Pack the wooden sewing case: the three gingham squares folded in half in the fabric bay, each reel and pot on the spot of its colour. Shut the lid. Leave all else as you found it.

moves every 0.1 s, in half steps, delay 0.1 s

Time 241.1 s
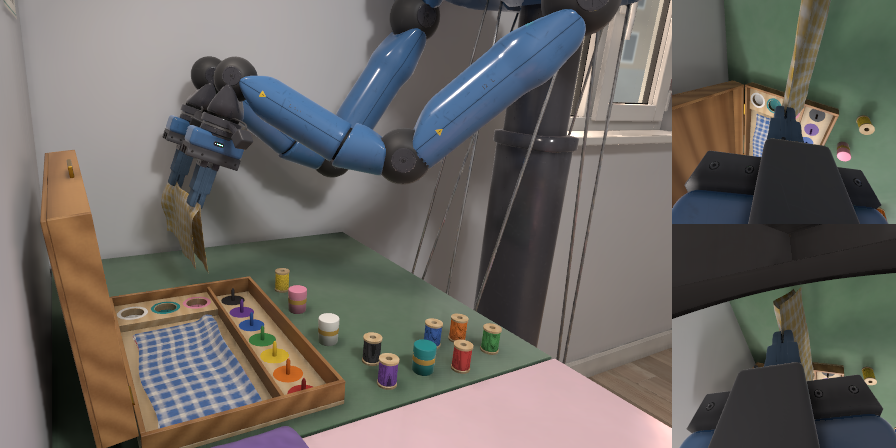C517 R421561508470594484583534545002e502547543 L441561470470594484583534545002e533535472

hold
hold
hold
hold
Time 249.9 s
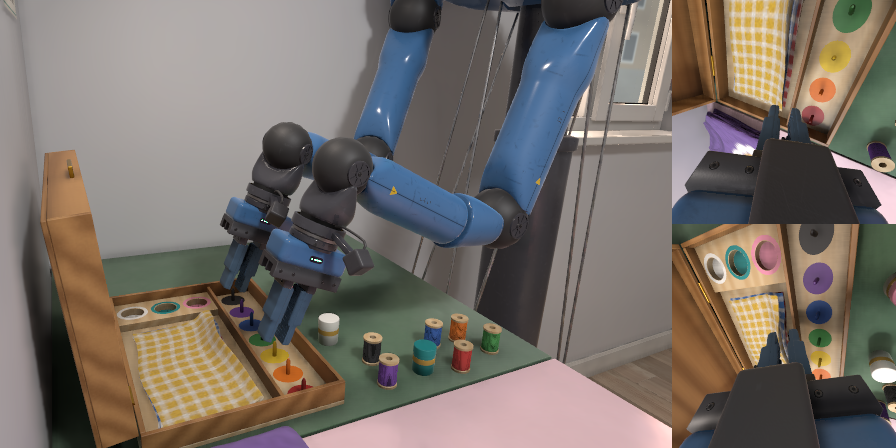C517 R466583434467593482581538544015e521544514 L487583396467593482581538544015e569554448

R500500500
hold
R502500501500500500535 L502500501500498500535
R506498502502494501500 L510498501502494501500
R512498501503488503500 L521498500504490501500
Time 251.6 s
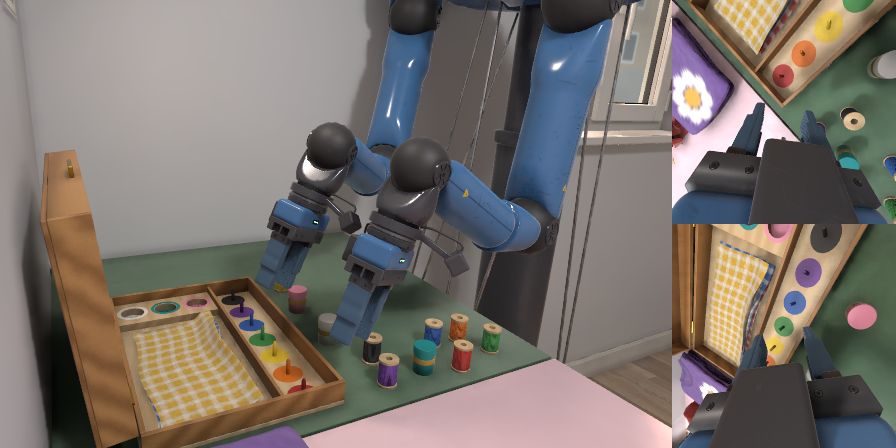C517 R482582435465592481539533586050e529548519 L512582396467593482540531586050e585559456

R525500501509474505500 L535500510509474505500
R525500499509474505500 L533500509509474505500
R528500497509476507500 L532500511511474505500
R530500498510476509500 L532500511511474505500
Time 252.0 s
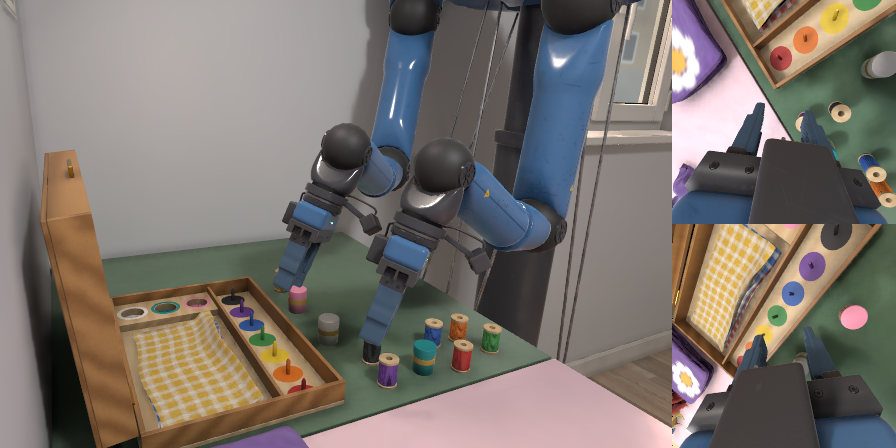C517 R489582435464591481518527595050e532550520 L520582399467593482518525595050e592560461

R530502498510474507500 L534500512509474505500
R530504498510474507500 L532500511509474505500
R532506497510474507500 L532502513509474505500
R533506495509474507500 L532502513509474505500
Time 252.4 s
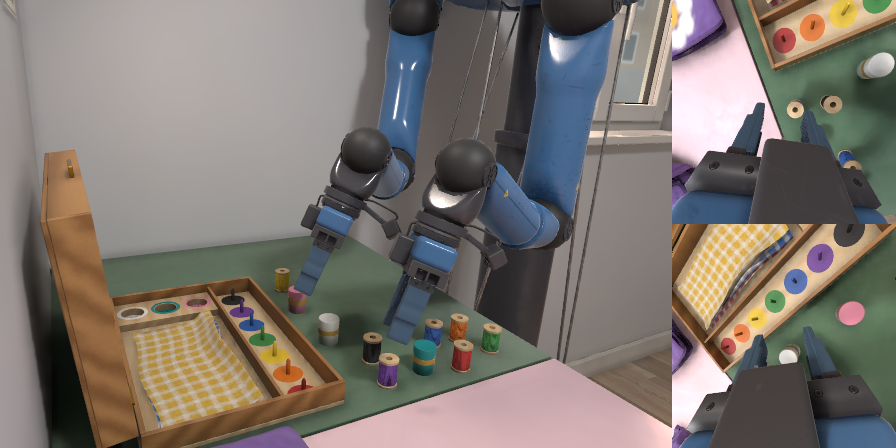C517 R495583434463591481497520598050e535550521 L528583402467593482498518598050e597560466

R530506496509476507500 L530502512509474505500
R528508495510476507500 L530502512509474505500
R524512494510474507500 L530502512509474505500
R522512494509474507500 L528504512509474505500
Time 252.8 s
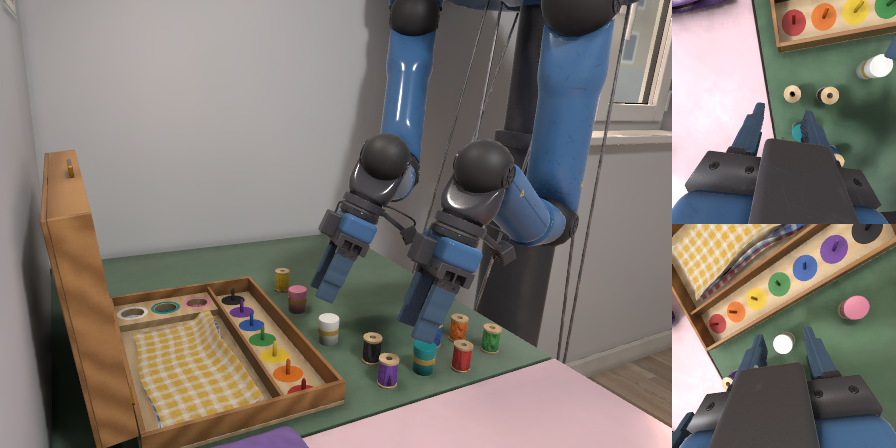C517 R502585433461590480477512597050e538551521 L534583404467593482477511597050e601560472

R518512495509474507500 L526504511509474505500
R514514496510476507500 L525502513509474505500
R507518496509478507500 L525504513507478504500
R504524495505482505500 L524504511505482504500
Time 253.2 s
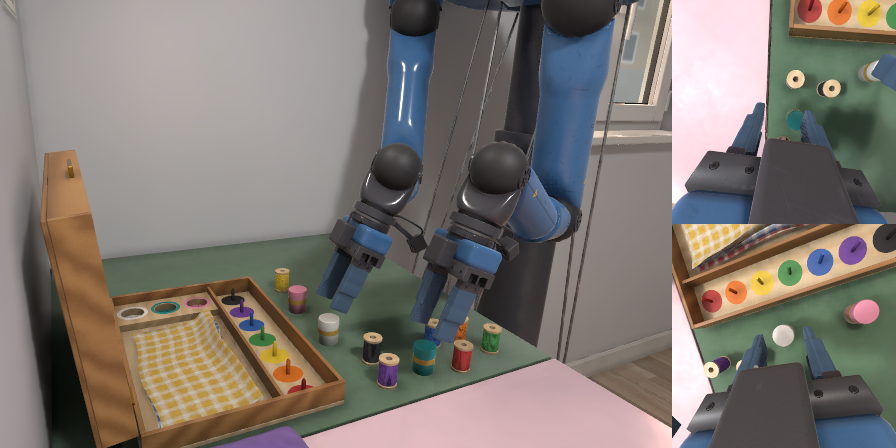C517 R505588432461590479461504592050e539551522 L539584407467593482461504592050e604559475

R499534496503488503500 L520506510506488502500
R493540494504494501500 L516506509504494501500
R491534493502496501500 L510506507502496501500
R495524496 L507504504
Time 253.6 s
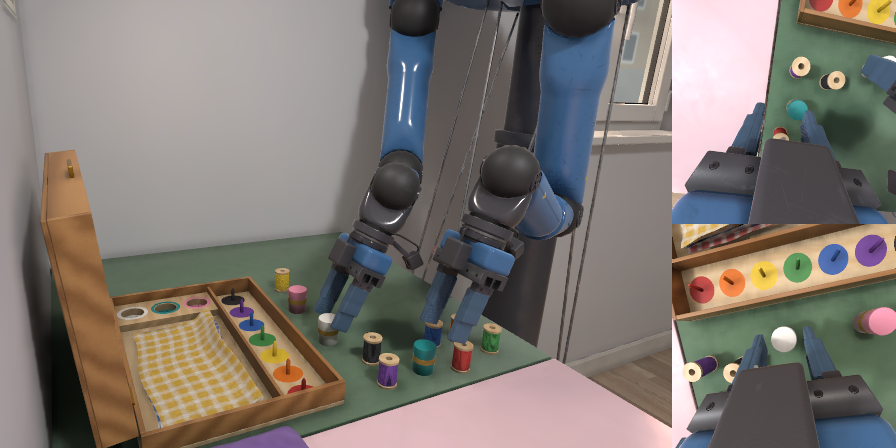C517 R504597431460589479453500588050e539551522 L544585409467593482453500588050e607558481

R498512499 L503502503500498500500
hold
hold
hold
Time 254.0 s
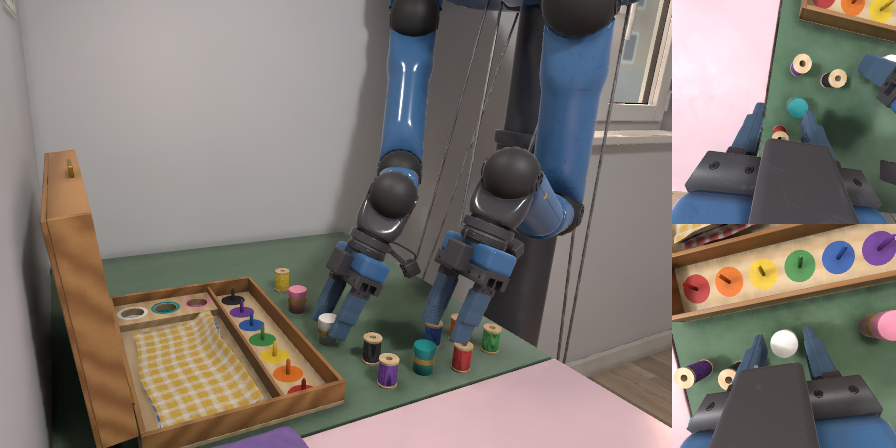C517 R504598430461589478453501588050e539551522 L544586409467593482452500588050e607558481

R500500500500500500476
hold
hold
hold
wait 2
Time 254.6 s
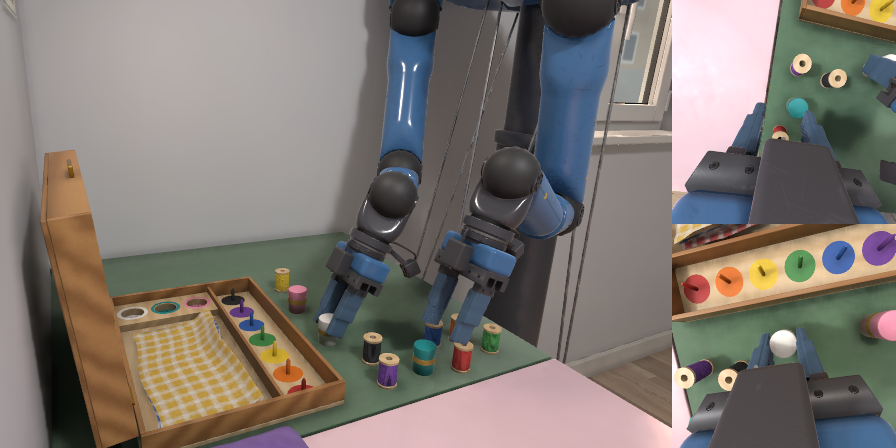C517 R504598430461589478453500588032e539551522 L544586409467593482452500588050e607558481

hold
R500498500500500500493
R500498500500500500504
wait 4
R499480502
R498460501
R496452501
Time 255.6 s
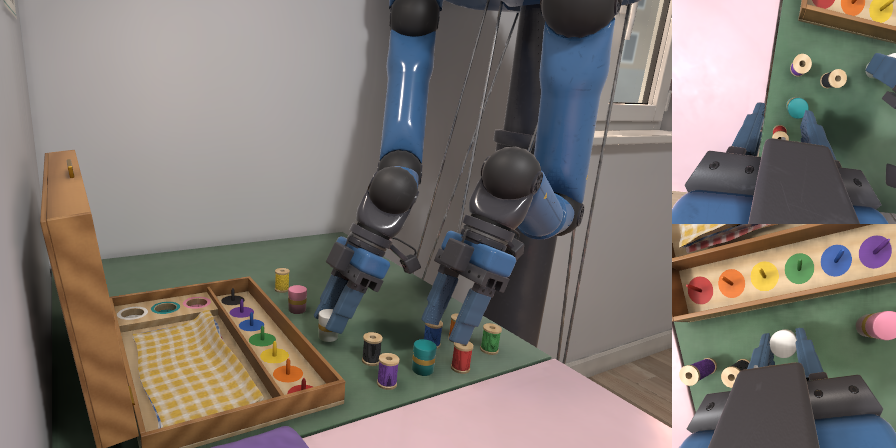C517 R503594431461589478453501588032e539551522 L544586409467593482452500588050e607558481

R491452502
R479464502
R464480502
R447488504
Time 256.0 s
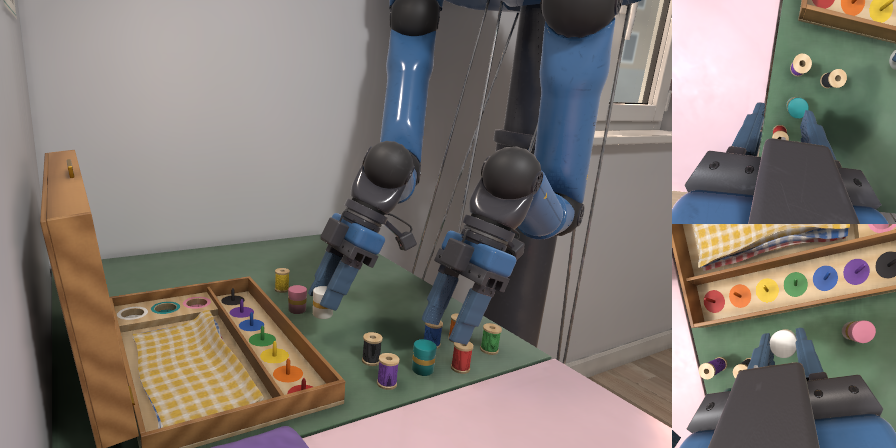C517 R499586431461589478453500588032e537550520 L544586409467593482452500588050e607558481

R432490506
R419490506
R410492508
R408494510
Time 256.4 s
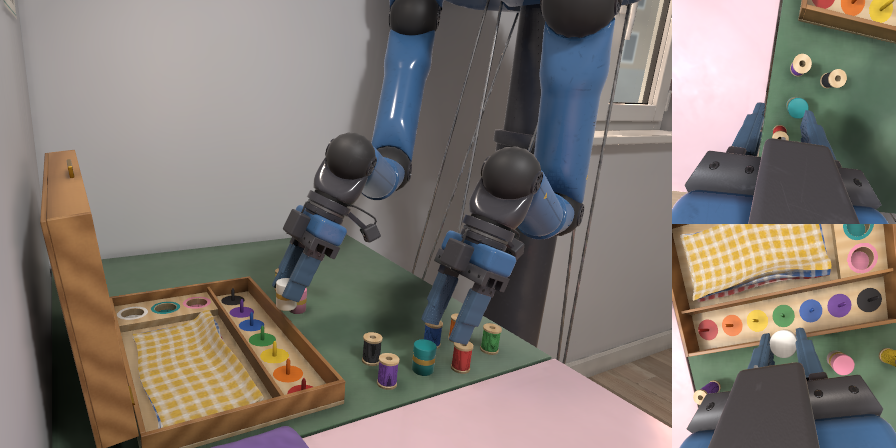C517 R481584432461589479453500588032e530549519 L544586409467593482452500588050e607558481

R409494508
R412496509
R417498508
R419498508
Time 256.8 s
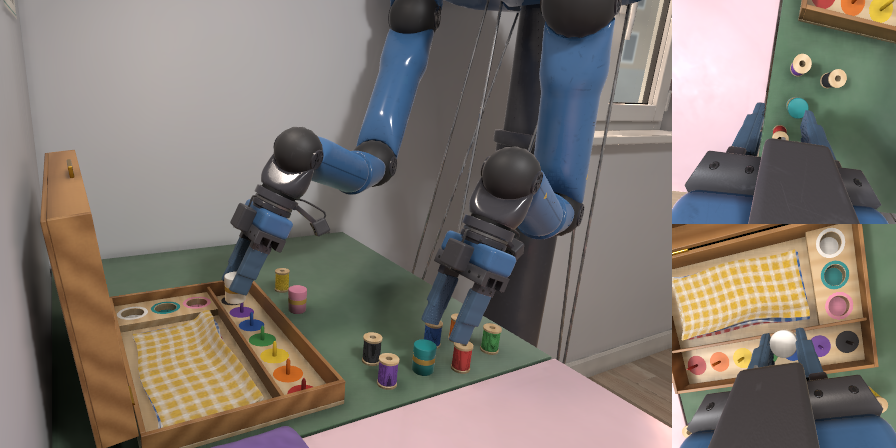C517 R462584434461589479453500588032e521545516 L544586409467593482452500588050e607558481

R418498510
R414500511
R414502511
R416504510
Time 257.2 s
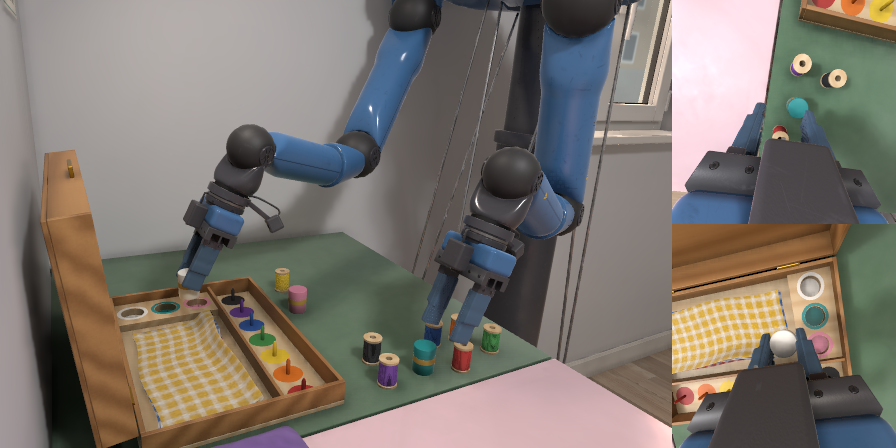C517 R443584436461589479453500588032e512540514 L544586409467593482452500588050e607558481

R421506509
R431506508
R444508507
R460516503
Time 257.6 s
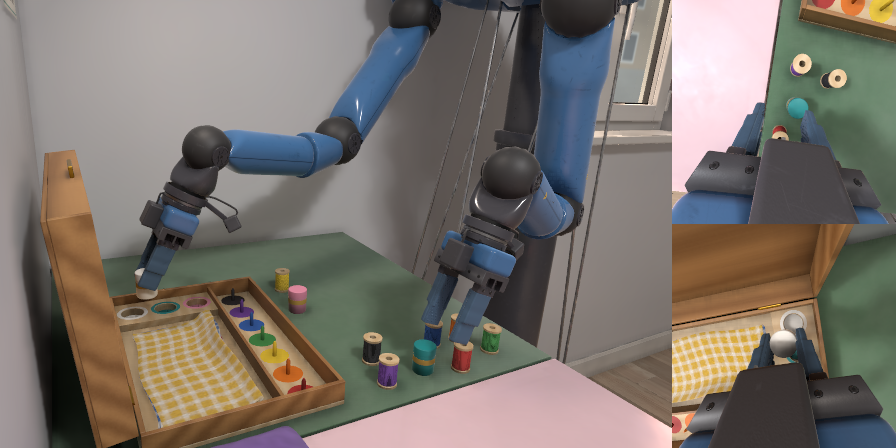C517 R427586438461589479453500588032e502533511 L544586409467593482452500588050e607558481

R475522501
R485526500
R494526500
R498516499
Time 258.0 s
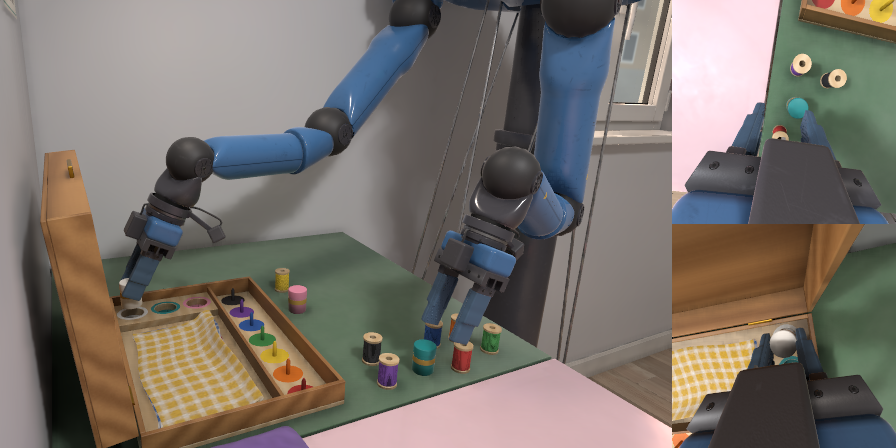C517 R423592438461589479453500588032e499529510 L544586409467593482452500588050e607558481

hold
hold
hold
hold
R502502501
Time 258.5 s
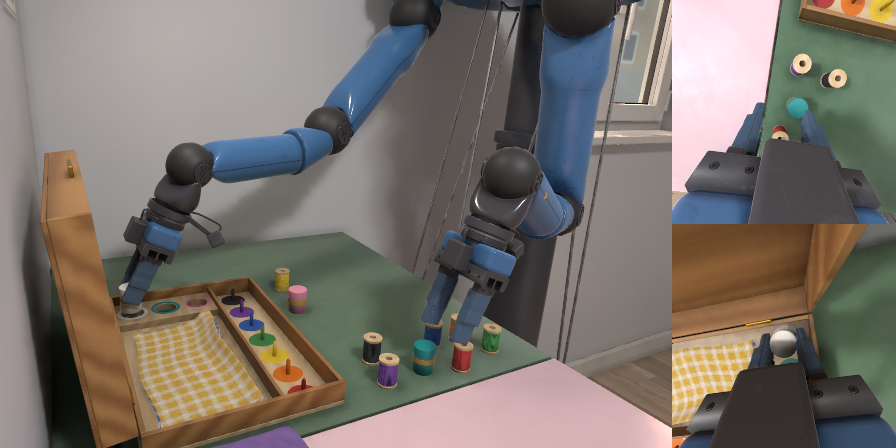C517 R423592438461589478453500588032e499529510 L544586409467593482452500588050e607558481

R503506503
R503508503
R502508501
R500508500
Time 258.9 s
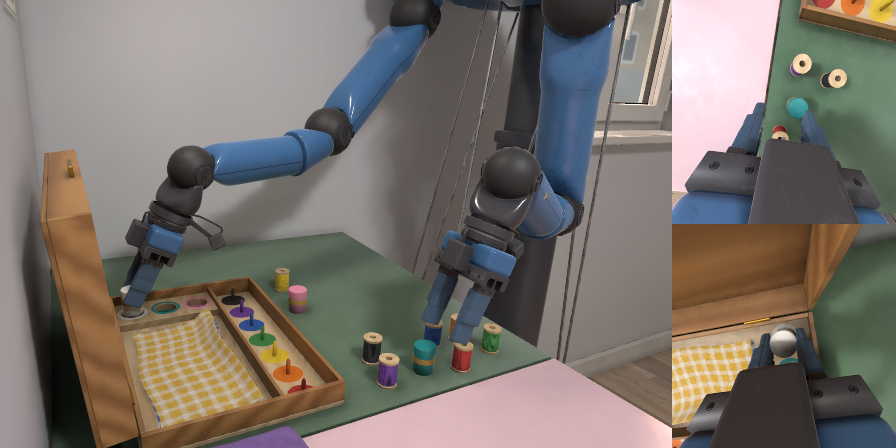C517 R424594438461589478453500588032e499530510 L544586409467593482452500588050e607558481

R500510500
R500510500
R500508500
R500506500
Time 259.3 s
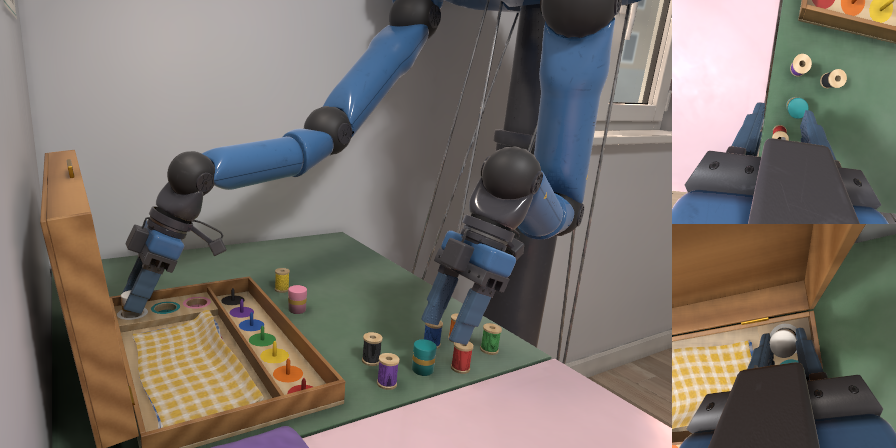C517 R424596438461589478453500588032e499529509 L544586409467593482452500588050e607558481

R500506500
R500504500
hold
hold
R500502500502500501511
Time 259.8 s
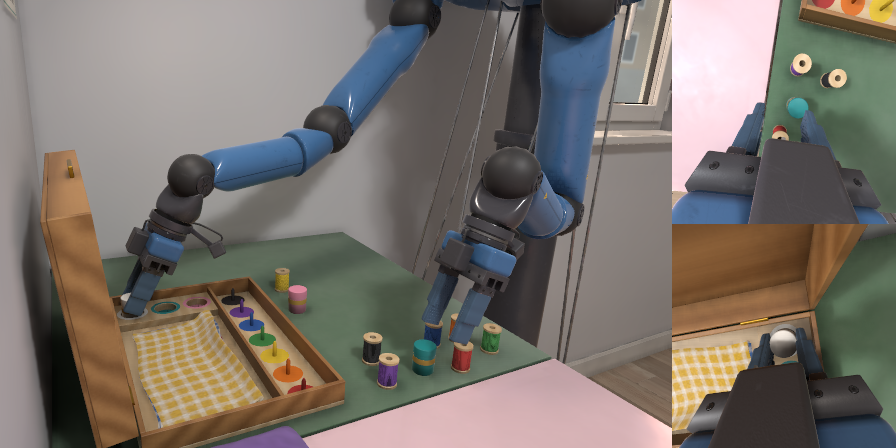C517 R423597438460589478453500588032e499529509 L544586409467593482452500588050e607558481

hold
hold
hold
hold
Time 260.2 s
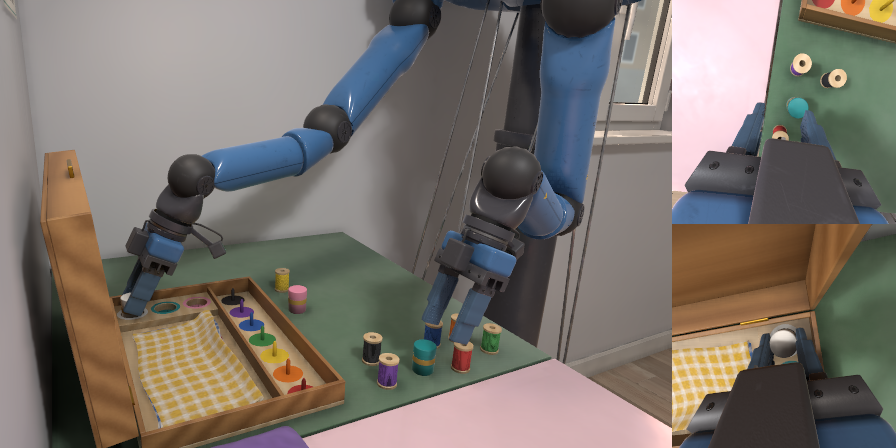C517 R423597438460589479453500588041e499529509 L544586409467593482452500588050e607558481

R500500500
hold
hold
R501492502
R503482503
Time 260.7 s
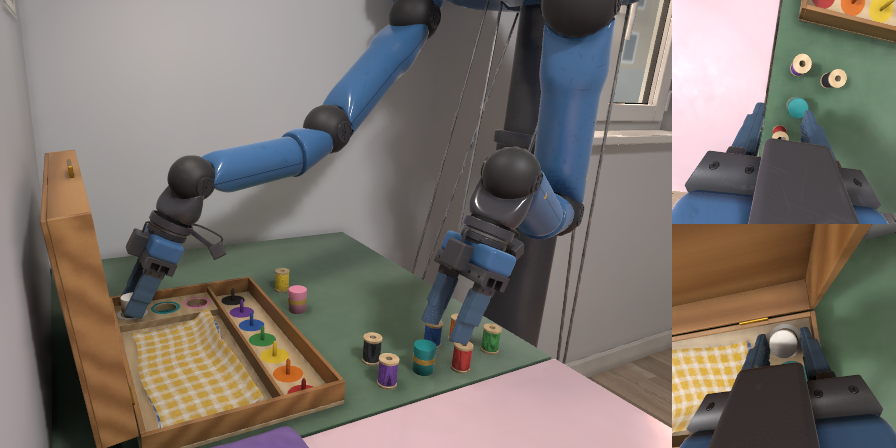C517 R424597438460589479453500588043e499529509 L544586409467593482452500588050e607558481

R509474505
R515466506
R520464510
R522466510
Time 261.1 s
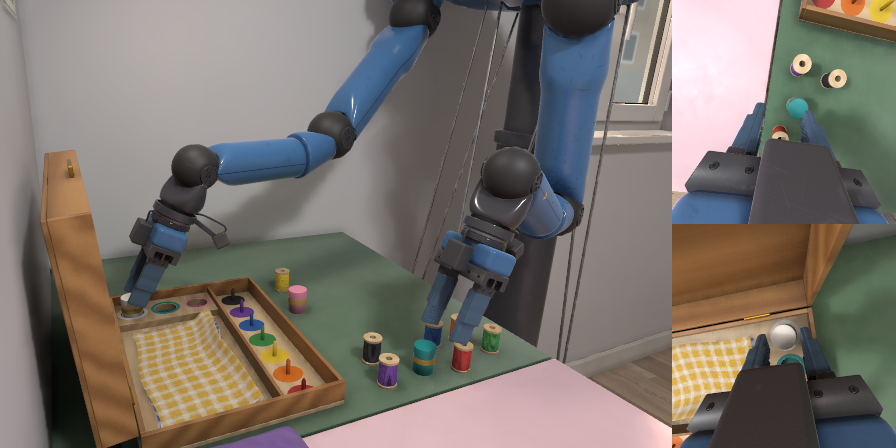C517 R425592439460589479453500588043e501532511 L544586409467593482452500588050e607558481

R521476508
R517484505
R512490503
hold
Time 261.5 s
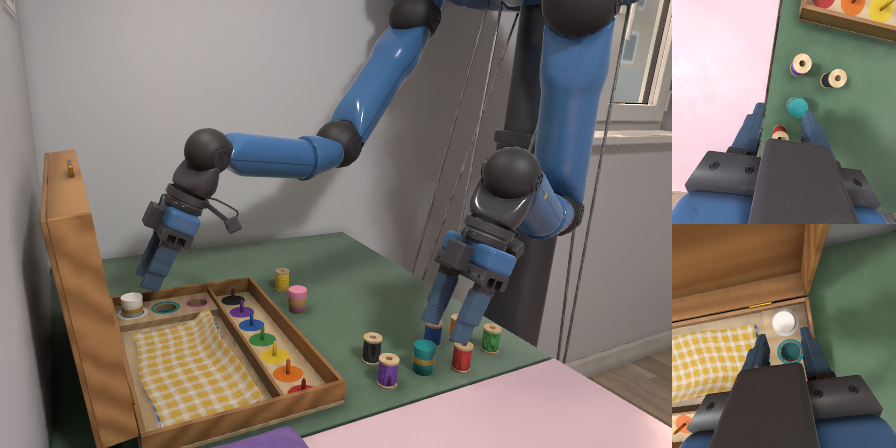C517 R430586441460589479453500588043e505537514 L544586409467593482452500588050e607558481

hold
hold
R516498502500500500505
R536496506
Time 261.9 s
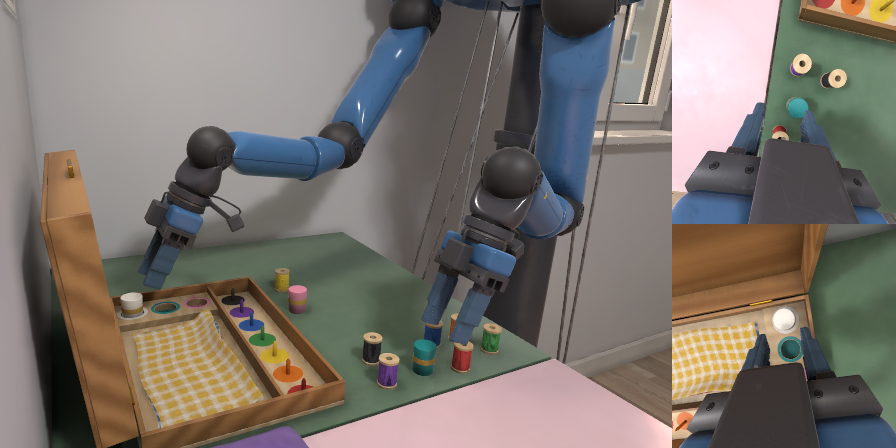C517 R432586441460589479453500588043e506538515 L544586409467593482452500588050e607558481

R552494508
R563494511 L502498501
R571496512498498499500
R573498514
